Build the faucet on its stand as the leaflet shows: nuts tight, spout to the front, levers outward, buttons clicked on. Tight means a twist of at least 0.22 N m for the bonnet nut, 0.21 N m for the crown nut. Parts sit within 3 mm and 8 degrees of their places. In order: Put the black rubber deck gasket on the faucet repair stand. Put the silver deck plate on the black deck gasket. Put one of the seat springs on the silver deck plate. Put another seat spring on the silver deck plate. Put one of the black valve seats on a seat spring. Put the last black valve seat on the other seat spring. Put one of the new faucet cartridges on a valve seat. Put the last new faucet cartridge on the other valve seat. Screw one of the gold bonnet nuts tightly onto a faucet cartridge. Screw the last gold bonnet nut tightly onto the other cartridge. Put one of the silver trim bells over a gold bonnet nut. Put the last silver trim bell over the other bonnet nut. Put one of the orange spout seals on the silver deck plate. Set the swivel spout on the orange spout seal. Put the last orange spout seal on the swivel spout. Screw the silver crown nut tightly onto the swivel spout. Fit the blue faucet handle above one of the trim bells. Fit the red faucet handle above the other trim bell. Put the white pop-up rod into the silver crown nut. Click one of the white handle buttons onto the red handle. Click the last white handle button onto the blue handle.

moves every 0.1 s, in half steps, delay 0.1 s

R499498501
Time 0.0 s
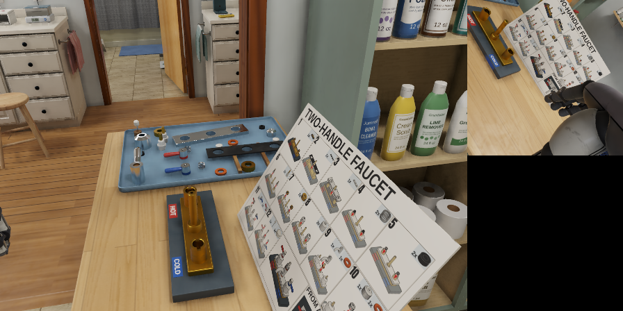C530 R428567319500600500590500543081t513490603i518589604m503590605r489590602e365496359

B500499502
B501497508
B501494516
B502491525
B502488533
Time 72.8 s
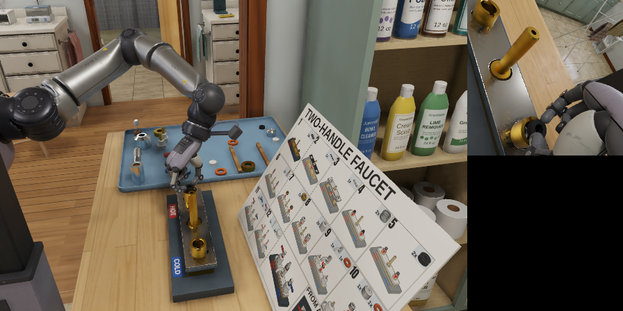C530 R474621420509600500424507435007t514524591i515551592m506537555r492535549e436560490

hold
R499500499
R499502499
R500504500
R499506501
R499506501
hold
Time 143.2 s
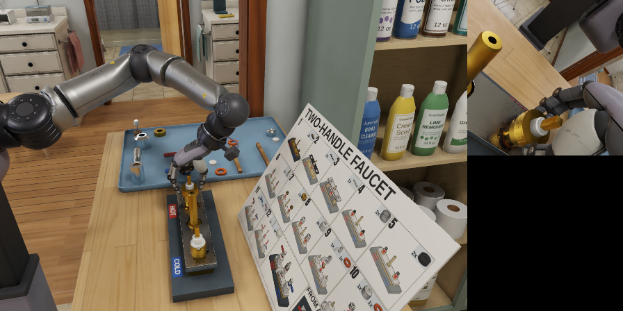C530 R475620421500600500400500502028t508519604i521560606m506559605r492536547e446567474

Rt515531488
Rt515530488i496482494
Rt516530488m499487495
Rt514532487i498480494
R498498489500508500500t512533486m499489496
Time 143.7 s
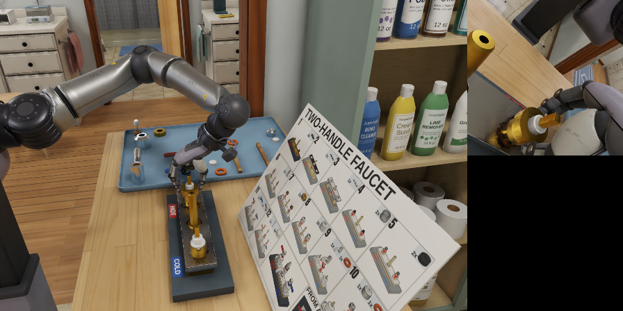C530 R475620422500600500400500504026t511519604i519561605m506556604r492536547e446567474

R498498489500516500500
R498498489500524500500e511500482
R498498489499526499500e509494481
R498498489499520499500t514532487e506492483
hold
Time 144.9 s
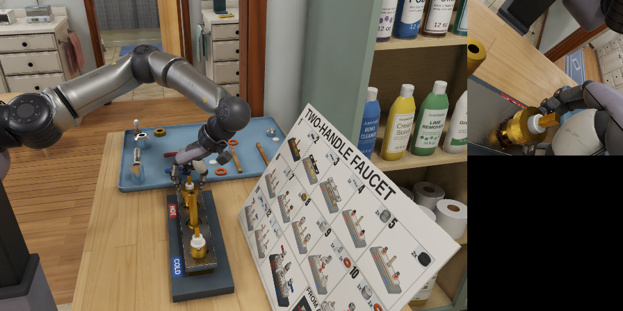C530 R475620422500600501402500518026t509520604i520561605m505556604r492536547e447566471

R496498490t501498500i500503500m500503500
R497498494500504500500t503497500i500503500m500503500
R497498497500498500500t504492500i500508500m500507500r500499502
R497498500499476499500t505491500m501510500r500499504
R497498500499450499500t504493500i500503499r500499504
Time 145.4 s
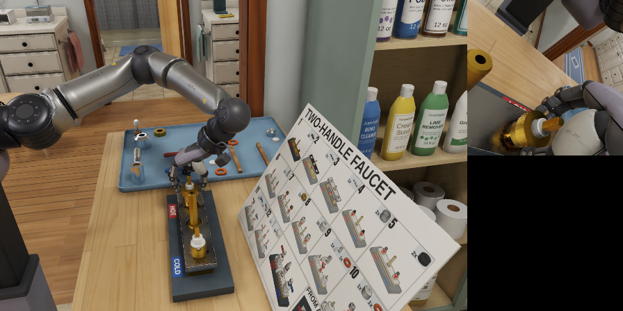C530 R475620420500600501402500519040t509513604i520568606m505564605r492535548e448566471

R499498501499424499500t502498500m501504500r500499505
R497498500499410501500m500500501r500499504
R499498501499408501500r500499504
R497498500499416501500
R499498501500440500500
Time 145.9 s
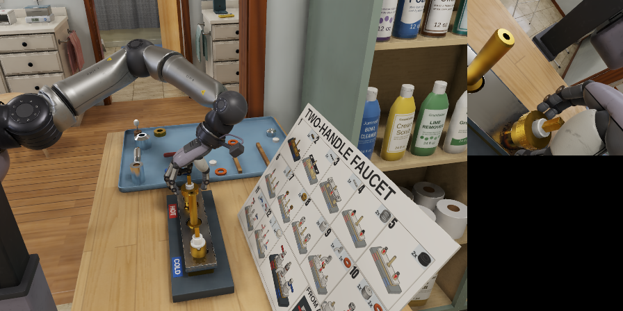C530 R475620420500600500406500465047t512509604i519569605m505569606r492534555e441562478

R497498500500464500500
hold
hold
hold
hold
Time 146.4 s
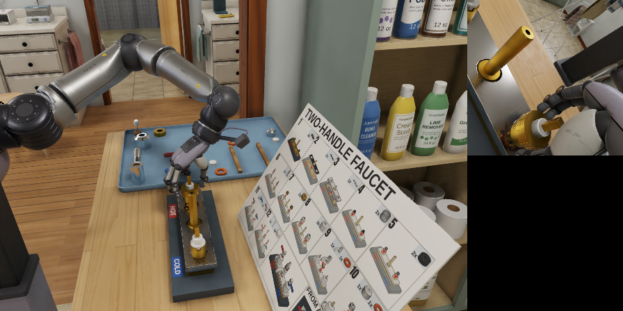C530 R475620420500600500413500451047t512509604i519569605m505569606r492534555e438561480

R500498500t500505500i500496500m500495499
Rt500513500i500488500m500487499
Rm500488500
R497498500500502500500t501504500i500499500m500499500
Rt502516496i499494498m500494497r500500498
Rt504533488i498486496m499486494
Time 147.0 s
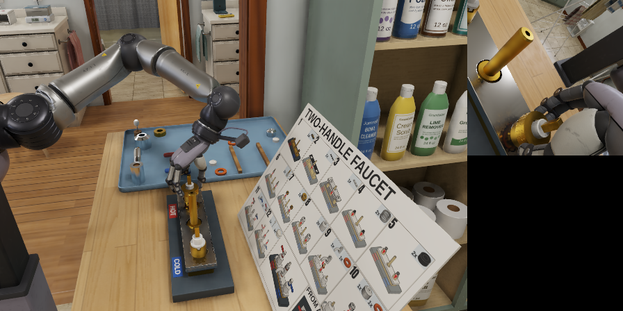C530 R475620420500600500413500451033t512516604i520563605m505562606r492534555e439561480

R499500501500502500500t505540481i498479494m499480491r500500497
R497498500499504499500
R497498500500516500500t505540480i498476493m500478491r500500498
R497498500500530500500i497476492r500500498
R497498500500542500500r500500498
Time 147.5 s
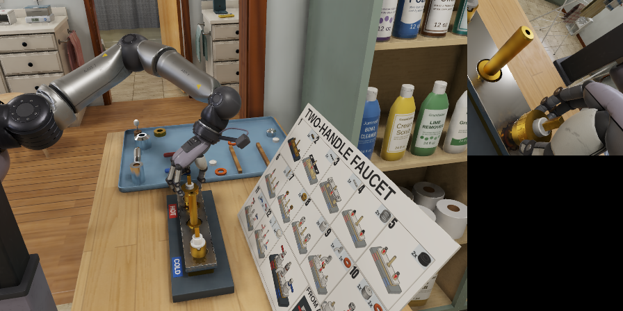C530 R475620420500600500411500455029t512520604i521561605m504561605r492534552e440562479

R497498500500546500500t506541479r500500498
R496498501500536500500
Rr500500498
hold
R496498504
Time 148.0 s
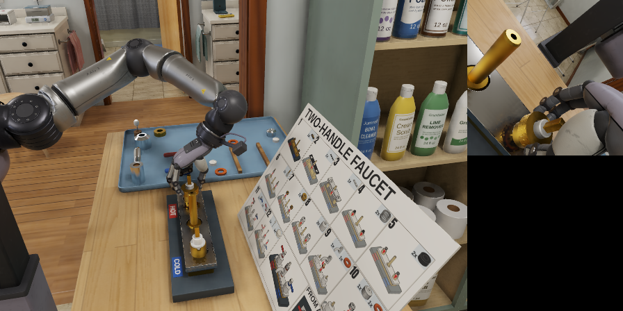C530 R475620420500600500403500476028t506520604i521560605m504561605r492534549e443563476

Rt513539480i496479493r500501499
hold
R497498503500502500500t513538482m500480492
R497498500500510500500
R497498500500520500500i497479493m500482492r499501499
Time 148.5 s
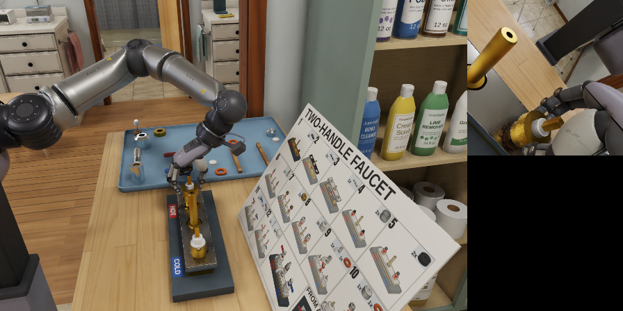C530 R475620420500600500403500477028t509519604i520561605m505560605r492535548e443563476

R499498499500528500500
R499498499500530500500t512538482m499482493
R499498499500524500500r500501500
Rt514538482
hold
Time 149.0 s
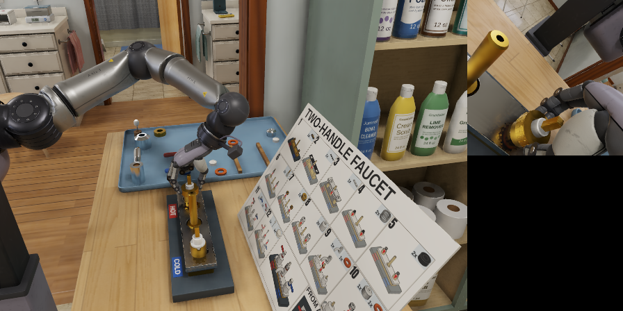C530 R475620420499600500400499492028t507520604i520560605m507560605r491536547e445565474

hold
Rt516537483i497480494
hold
Rt513529490i498485496m498486495
R499498499500502497500t505510498i500495499m499495499
Rt500499500i500501500m500501500
Rt500498500i500502500m501502500
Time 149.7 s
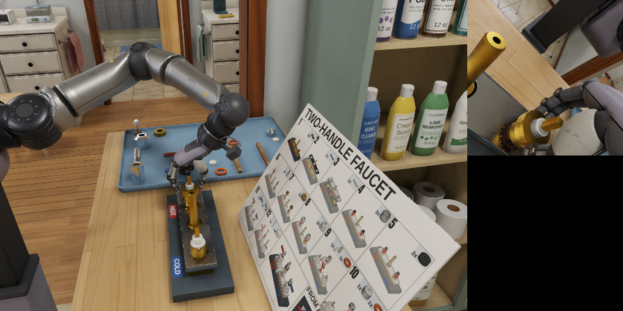C530 R475620420500600500400500494030t506518604i520561605m506561605r491536547e445565474

R499496499500502500500t501497500i500503500m501503500
R497476500t501497500i500504500m500504500
R499450501500500500500t504490500i500509500m499508500r500499504
R497430503t504493500i500506500m499506500e492474497
R497426503t504496501i500501500m499502500r500499504e488462492
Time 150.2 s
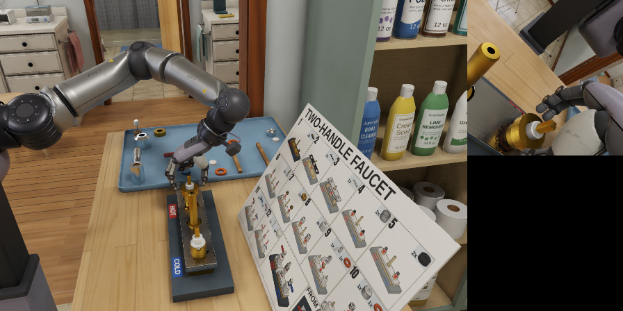C530 R475615420500600500400500495047t509510604i520570605m506569605r491535550e445563474

R496444501m499499500r500499504e491464490
R497466500t502501500r500499504
hold
Rt501501500r500499502
hold
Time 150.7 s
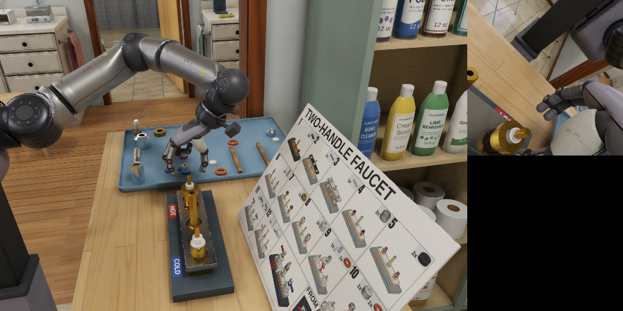C530 R475608420500600500400500495045t512511604i520568605m505568605r491534555e443559473

hold
R497494500
R497482500e501486499
R497464500e501468499
R497446500e501452499
R497434500e501442499
R497430500e501438499
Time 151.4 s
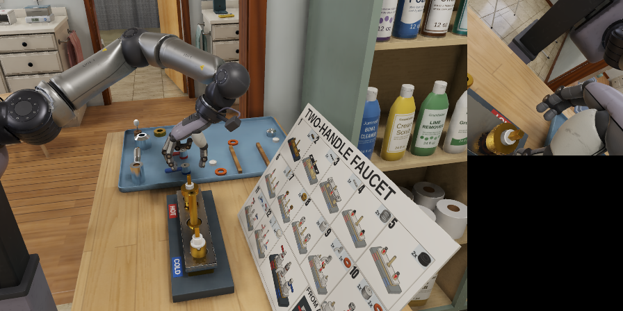C530 R475602420500600500400500495045t512511605i520568605m505568605r491534555e443553473

R499430501e501438499
R499436501e501438499
R497442500e501440499
R497452500e501444499
hold
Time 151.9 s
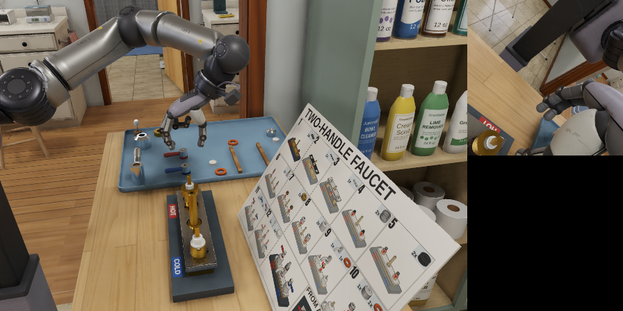C530 R475590420500600500400500494045t512511605i520568605m505568605r491534555e443541473

hold
hold
hold
hold
B496500500
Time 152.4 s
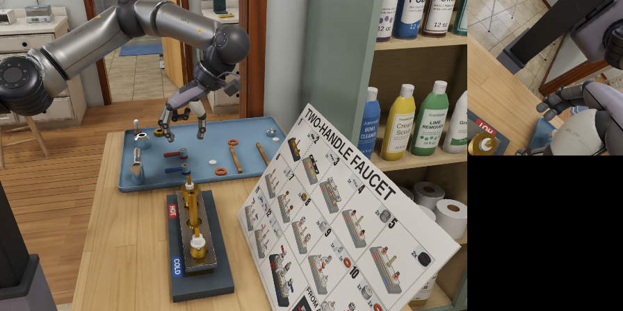C530 R475587420500600500400500495045t512511605i520568605m505568605r491534555e443539473

B486500500
B475500500
B473500499
B483500499
hold
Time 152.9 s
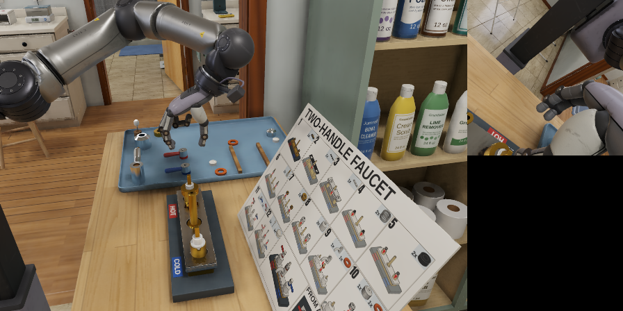C530 R477587409500600500400500495045t512511605i520568605m505568605r491534555e445539464

hold
hold
hold
hold
hold
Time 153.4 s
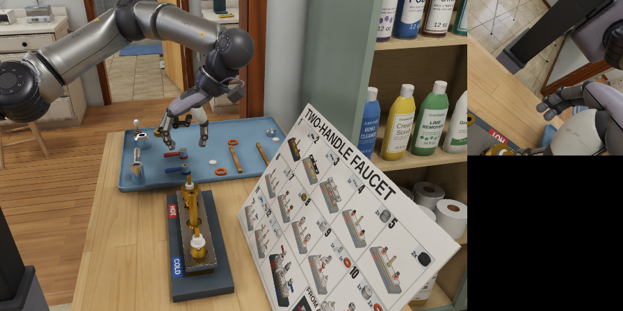C530 R477587411500600500400500495045t512511605i520568605m505568605r491534555e445539464

hold
hold
R490492522500498500500t500497500i500503500m500503500e485482508
R484490542503494500500e468466518
R471502581506490500500m500502500e446460538
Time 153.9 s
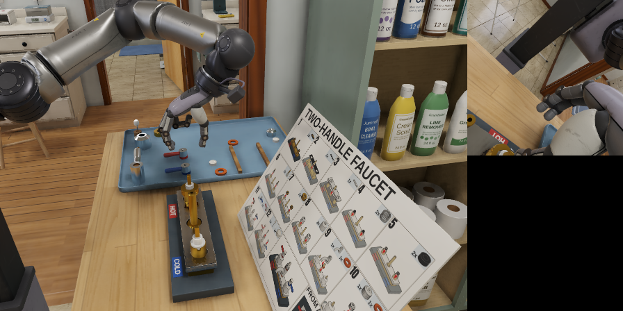C530 R476587413500600500400500494048t512509605i520570605m505570605r491534555e443537465

R459522613508484500500
R452540638508482500500
R448550650508480500500
R446556655510480502500
R445556656510480502500
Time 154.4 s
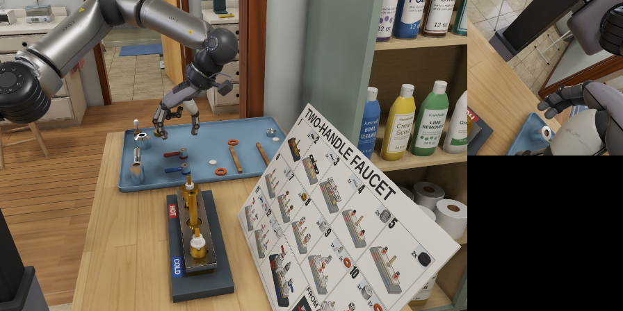C530 R468594438500600505402501483050t512508605i520571605m505571605r491534555e428532477

R446556655511480503500
R445556653511480503500
R445556653510480505500
R446556655511480503500
R446556655510478502500
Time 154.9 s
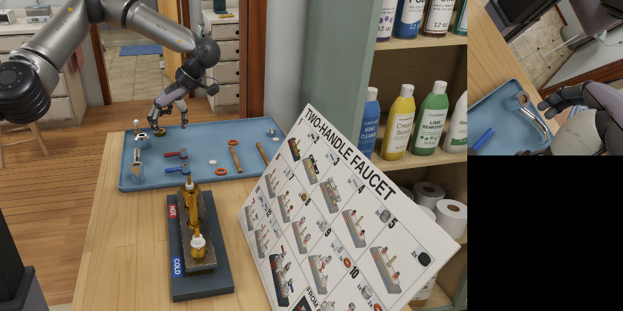C530 R458605467496599511405500469050t512508605i520571605m505571605r491534555e414534486

R446556655511480503500
R446556655510480505500
R446556655510480505500
R447556653510480505500e479544524
R447556653511480503500e485552525
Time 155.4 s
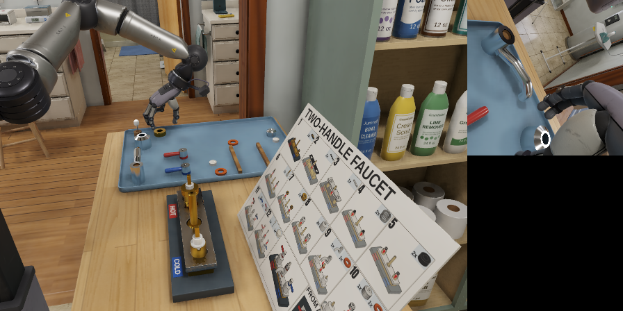C530 R448616497492598515410499457050t512508605i520571605m505571605r491534555e407540491

R449556649511480503500
R454558639511482503500
R464560606508486503500
R477560567
R489546532504496502500
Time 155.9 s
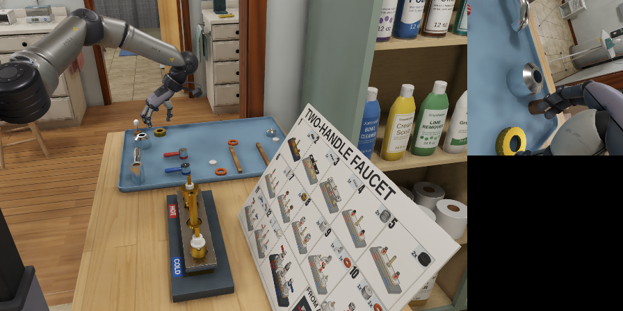C530 R439627521487597519415500447050t512508605i520571605m505571605r491534555e407551495

hold
hold
hold
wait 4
R500496497
hold
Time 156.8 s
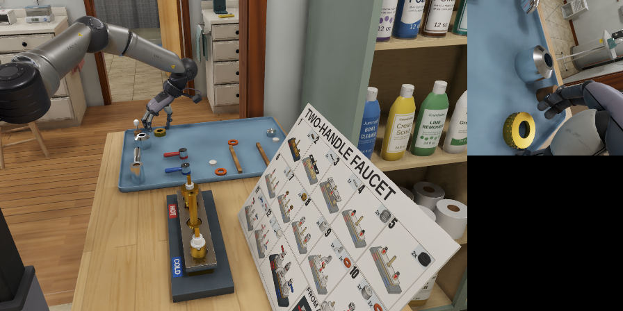C530 R439631523487597520416500446050t512508605i520571605m505571605r491534555e408553495

hold
R500508497
R502518496
R500526497
R500528497
R499520499
hold
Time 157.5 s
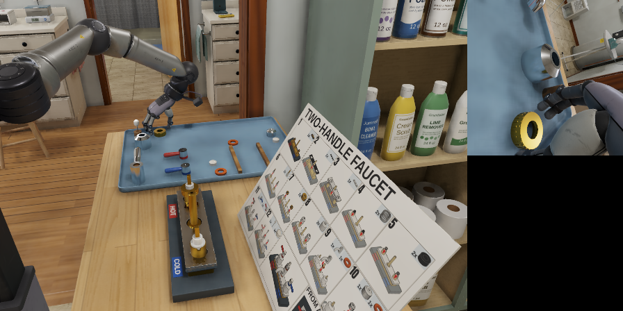C530 R440635523487597520416500446050t512508605i520571605m505571605r491534555e409556495

hold
hold
hold
Rt500505500i500495500m500495500
hold
Rt500505500i500495500m500495500
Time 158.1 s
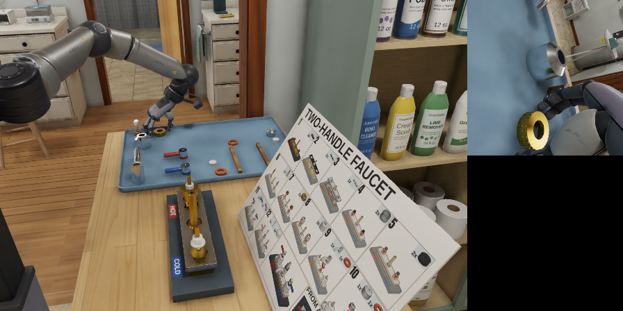C530 R439636523487597520416500446044t512511605i520568605m505567605r491534555e409556495

Rt500504500i500495500m500495500
Rt500504500i500495500m500495500
Rt500504500i500495500m500495500
Rt500504500i500495500m500495500
Rt500499500i500495500m500499500
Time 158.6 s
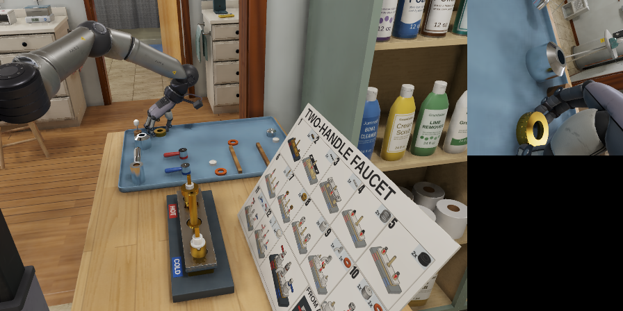C530 R439636523487597520416500446034t512515605i520562605m505562606r491534555e409556495

Ri500497500
Rt501509498i499497499m500496498
Rt501518496i499495498m500492497r500500498
Rt502523495i499492498m499490497
R499492499t501515497i499494499m500493498r500500497
R499478499t501513497
